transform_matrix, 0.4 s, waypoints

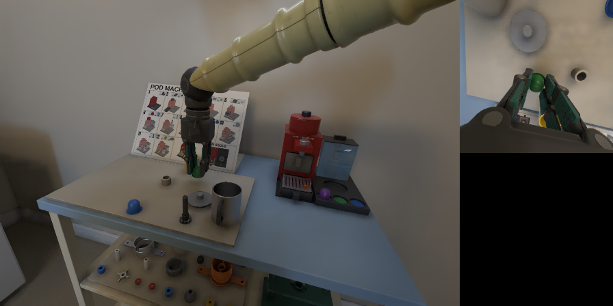R 798 -41 67, 2 0 -100, 4 100 0, 25. Camera 280 -238 341, 91 18 -38, 22 -97 7
matrix: -0.999 0.036 0.016 0.798 0.036 0.999 -0.002 -0.041 -0.016 -0.001 -1.000 0.067; gripper: 0.025

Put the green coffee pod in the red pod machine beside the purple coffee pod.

matrix: -0.999 0.036 0.013 0.785 0.036 0.999 -0.003 -0.184 -0.013 -0.002 -1.000 0.080; gripper: 0.019
